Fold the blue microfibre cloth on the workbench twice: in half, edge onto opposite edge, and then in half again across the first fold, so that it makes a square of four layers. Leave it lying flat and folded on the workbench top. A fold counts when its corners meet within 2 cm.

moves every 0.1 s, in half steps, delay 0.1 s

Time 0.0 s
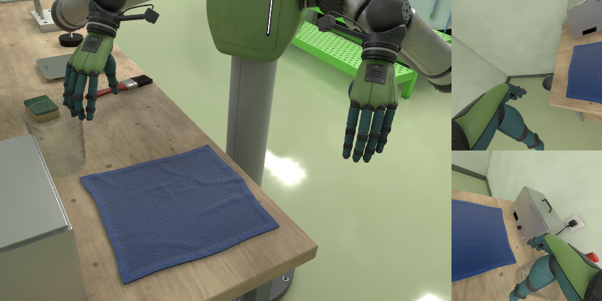C535 R438602447500600500473500404096t515488623i521606624m504606625r487607622l472604602e396585535 L560595412500600500528500596096t515512623i521394624m504394625r487393622l472396602e632588474

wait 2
Li501500500r500511501l500502501
Li502500500m501500500r500542494l502524507
Li502500500m502500500r502563467l506554496
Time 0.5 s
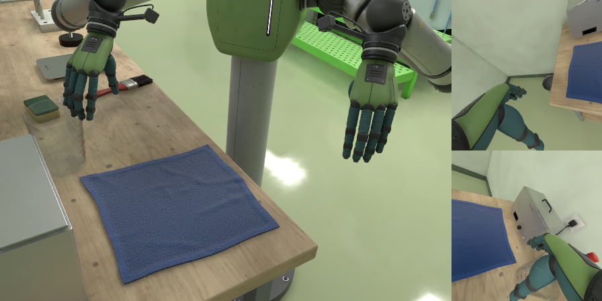C535 R438602447500600500473500404096t515488623i521606624m504606625r487607622l472604602e396585535 L560595412500600500528500596096t515512623i521394624m504394625r487396622l472396603e632588474

Lr503550448l507560468
Ll505537455
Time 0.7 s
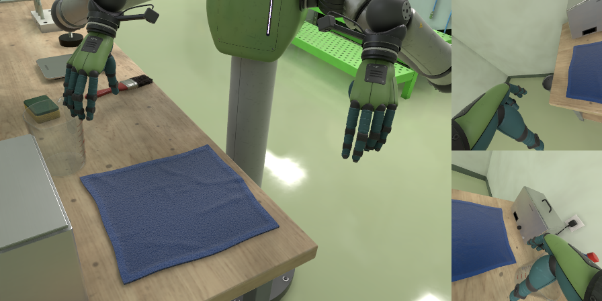C535 R438602447500600500473500404096t515488623i521606624m504606625r487607622l472604602e396585535 L560595412500600500528500596096t515512623i523395624m505394625r488439613l474425609e632588474

Ll501510465
Ll500500486
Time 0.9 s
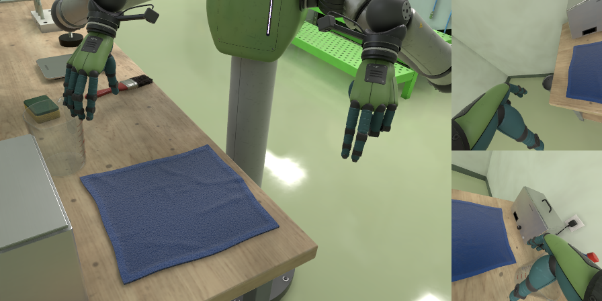C535 R438602447500600500473500404096t515488623i521606624m504606625r487607622l472604602e396585535 L560595412500600500528500596096t515512623i523394624m506394625r490461574l479462576e632588474

Li500502501r500499495l500499494
R506500501500504500500t500506501i500494501m500494500r500494500l500496502 L485500494500504500500t500494501i500509501m500506500
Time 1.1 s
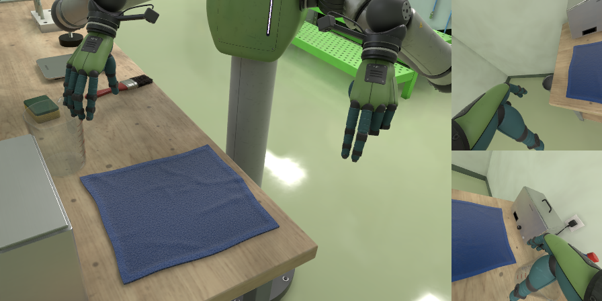C535 R438602447500600500473500404096t515488623i521606624m504606625r487607622l472604602e396585535 L560595412500600500528500596096t515512623i523394624m506394625r490461571l478462564e632588474

R514500500500508500500t500511501i500489501m500488500r500488500l500491504 L460500484500512500500t500489501i500514501m500512500
R522502499500512500500t500511501i500488501m500488500r500488500 L435502474500520500500t500488501i501512500m500512500
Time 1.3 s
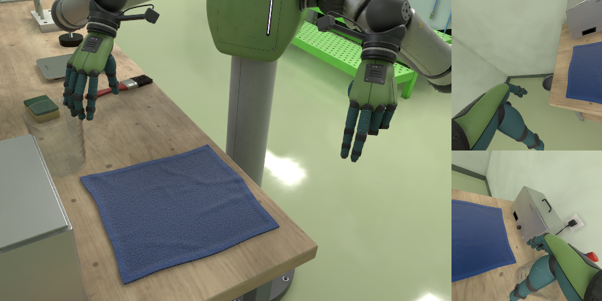C535 R438602447500600500472500404096t515489624i521604625m504605625r487605622l472603603e396585534 L559595411500600500529500596096t515511623i523398625m506395625r490460567l478461560e630588473

R530502502500516500500t500512500i500488500m500488500r500488500l500496502 L418504470498524502500t500487500i501510500m500512500
R534504503500518500500t500512500i500489500m500488500r500488500l501495503 L408506466498526502500t500488500i500511500m500512500
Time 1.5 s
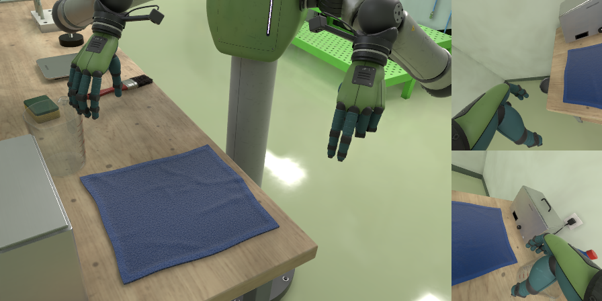C535 R440602447500600500468500405082t515498624i521595626m504596625r488596622l472597606e398586532 L552595408500600501536499593080t515502624i523408626m506405625r490460566l479461560e625590469

R536508501500520502500t500512500i500489500m500488500r500488500l501490503 L402510463498528500500t500487500i500511500m501512500
R534514501500522502500t500512500i500489500m500488500r500488500l500485502 L402516463498530500500t500487500i500511500m501512500
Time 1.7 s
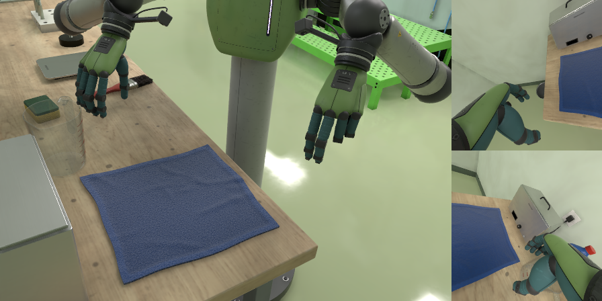C535 R443602447500600499463499407071t515503624i521589626m504590625r488590622l472596606e400586529 L545595406500600500542500591070t515496624i524412626m506410625r490460566l479461560e617591465

R534518503500522500500t500501500i500498500m500497500r500495500l500490501 L404522464498528502500t500496500i500502500m500502500
R534524503500522500500t501510499i500495499m500498499r500495500l500493500 L408530464500528502500t501484498i499508499m499508498r500500498l500500498
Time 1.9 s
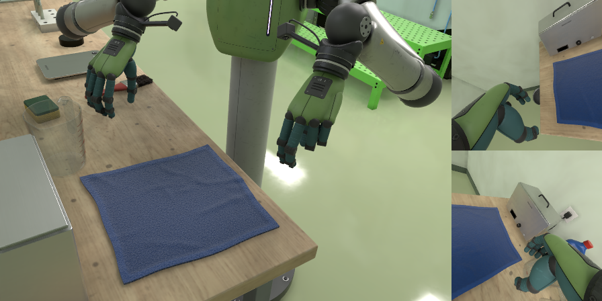C535 R448604447499600499453499411053t515512624i521580626m504581625r488581622l473585609e403587526 L531597401500600500555500583051t515486624i524422626m507420625r490460566l479461560e608592460

R532530501500524500500t500501500i500496500m500497500l500498500 L408536464500528502500t500499500i500503500m500504500r499500500l501500500
R532540501500528500500t500503500i500495500m500495500r500497500l500496500 L414548467498528502500t500499500i500502500m500501500r500500501
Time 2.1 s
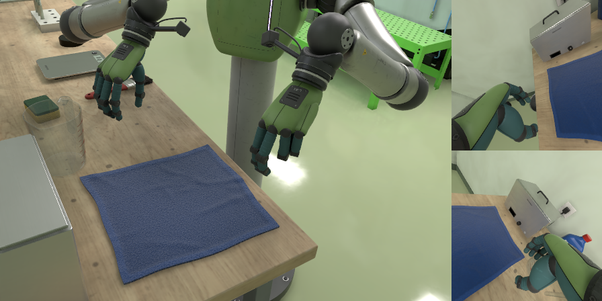C535 R452606448499600499446499416050t515514624i521579625m504580625r488578622l473580609e406589523 L521600397500600500564500577044t515482624i524424625m506421625r490460566l478461559e599592458

R530548502500530502500t500501500i500499500m500500501l500498500e532518476 L419558470498530502500t501488498i500507499m500507499r500500499l500500499
R524554501500532502500t501517497i500492499m500497499e524502477 L433568474498528502500t500501500i500499500m500501500r501500500l500500501
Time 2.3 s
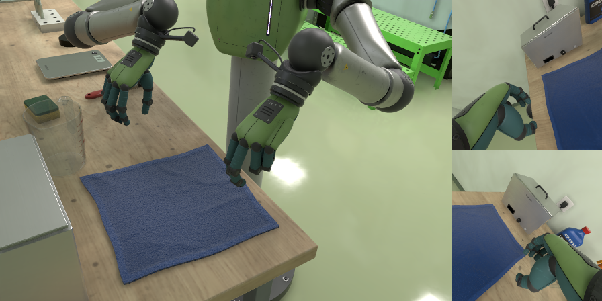C535 R455610448499600499437499422044t515517624i521575625m504576625r488576622l473579609e409592520 L511605393499600500572501570040t515480624i524426625m506425625r490460566l479461559e591593456

R520558501500534500500t500502500i500499500m500498500e519492479 L447576478498526502500i500498500r500500501
R516560500500534500500t500505499i500497499m500496499e517490478 L460578484498522502500r500500501l500500501
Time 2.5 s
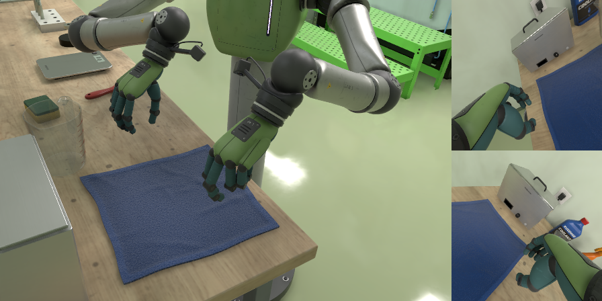C535 R458616448498600499428498430038t516521624i521573625m504576625r488575622l473577609e412592517 L503612390499600499579501561029t516473623i523430625m506428624r490460565l479461559e584594455

R512558500498534500500t499493501i500504500m500500501e517488478 L471574488498518502500
R506552501498526502500e511488483 L483564491498512502500
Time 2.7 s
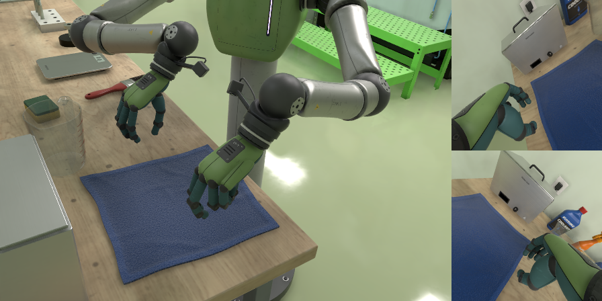C535 R460623448498600499420498440034t516524624i521572625m504574625r488575622l473577609e414591515 L498621388499600499584502554039t515480624i524426625m506426625r490460566l479461560e580596456

R504546501500512500500m500501500e503488490 L491556495
R502528500500504500500e501490496 L496538497
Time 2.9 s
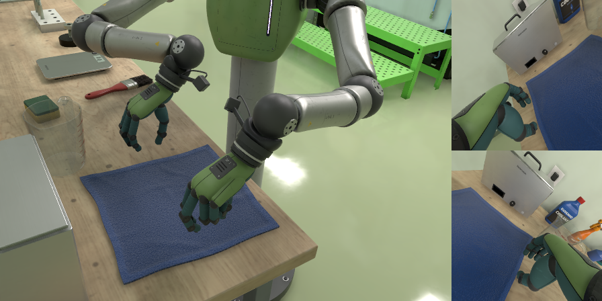C535 R461629448498600498414497449038t515521624i521574625m504574626r488575622l473577609e415590513 L496628387498600499587502549040t515481624i524426625m506426625r490460566l478461560e577598456

R500510500e498494498 L498514500
R500502500
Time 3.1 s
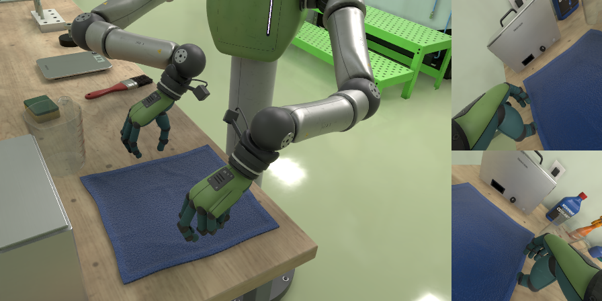C535 R461633448498600498413497451039t515520624i521574625m504574625r488575622l473577609e415589512 L495633387498600498587503549040t515481624i524426625m506426625r490460566l478461560e577600457

hold
hold
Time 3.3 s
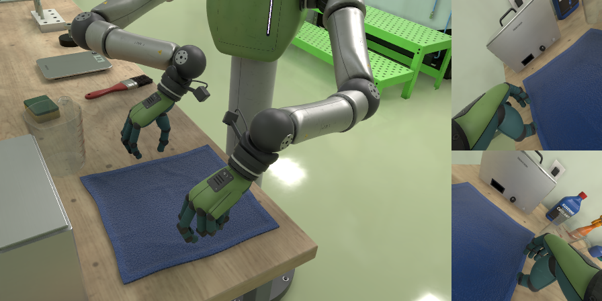C535 R461633448498600498413497451040t515520624i521574625m504574625r488575622l473577609e415589512 L495633387498600498587503549040t515481624i524426625m506426625r490460566l478461560e577600457

R500508498 L500510502
R499522496 L499528506
